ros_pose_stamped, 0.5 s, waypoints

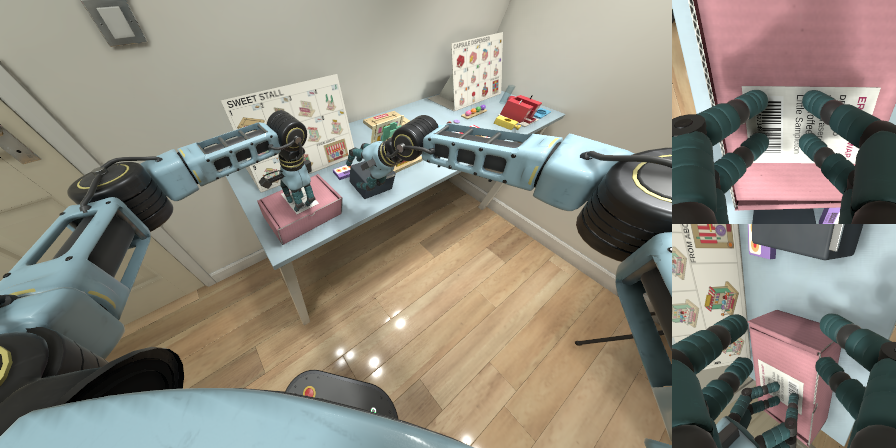R 644 55 910, 44 48 -76, -52 -56 -65, 50, tips 19 -33 131, 19 33 131, -19 33 131, -19 -33 131. L 562 220 838, 3 2 -100, 67 74 4, 23, tips 19 20 131, 19 -19 131, -19 -20 131, -19 20 131. Base. Head 12 51. Camera 128 16 1310, 61 13 -78, 21 -98 0
right_pose: {position: {x: 0.6441, y: 0.0552, z: 0.9096}, orientation: {x: -0.875, y: 0.340, z: -0.124, w: 0.322}}
right_gripper: {position: 0.0495}
right_thumb: {thumb_x: 0.0186, thumb_y: -0.0329, thumb_z: 0.1307}
right_index: {index_x: 0.0186, index_y: 0.0328, index_z: 0.1308}
right_middle: {middle_x: -0.0186, middle_y: 0.0329, middle_z: 0.1309}
right_ring: {ring_x: -0.0186, ring_y: -0.0328, ring_z: 0.1312}
left_pose: {position: {x: 0.5622, y: 0.2200, z: 0.8381}, orientation: {x: 0.362, y: 0.932, z: 0.017, w: 0.010}}
left_gripper: {position: 0.0232}
left_thumb: {thumb_x: 0.0185, thumb_y: 0.0204, thumb_z: 0.1309}
left_index: {index_x: 0.0186, index_y: -0.0190, index_z: 0.1306}
left_middle: {middle_x: -0.0186, middle_y: -0.0196, middle_z: 0.1309}
left_ring: {ring_x: -0.0186, ring_y: 0.0198, ring_z: 0.1309}
base: {forward: 0.0000, left: 0.0000, turn_left: 0.000}
head: {pan: 0.208, tilt: 0.891}

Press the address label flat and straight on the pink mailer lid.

right_pose: {position: {x: 0.6450, y: 0.0558, z: 0.9093}, orientation: {x: -0.875, y: 0.340, z: -0.123, w: 0.321}}
right_gripper: {position: 0.0498}
right_thumb: {thumb_x: 0.0186, thumb_y: -0.0330, thumb_z: 0.1306}
right_index: {index_x: 0.0186, index_y: 0.0327, index_z: 0.1306}
right_middle: {middle_x: -0.0186, middle_y: 0.0330, middle_z: 0.1307}
right_ring: {ring_x: -0.0186, ring_y: -0.0327, ring_z: 0.1311}
left_pose: {position: {x: 0.5605, y: 0.2219, z: 0.8561}, orientation: {x: 0.362, y: 0.932, z: 0.015, w: 0.008}}
left_gripper: {position: 0.0571}
left_thumb: {thumb_x: 0.0185, thumb_y: 0.0362, thumb_z: 0.1309}
left_index: {index_x: 0.0186, index_y: -0.0402, index_z: 0.1308}
left_middle: {middle_x: -0.0186, middle_y: -0.0378, middle_z: 0.1309}
left_ring: {ring_x: -0.0186, ring_y: 0.0377, ring_z: 0.1309}
base: {forward: 0.0002, left: -0.0001, turn_left: 0.000}
head: {pan: 0.207, tilt: 0.891}
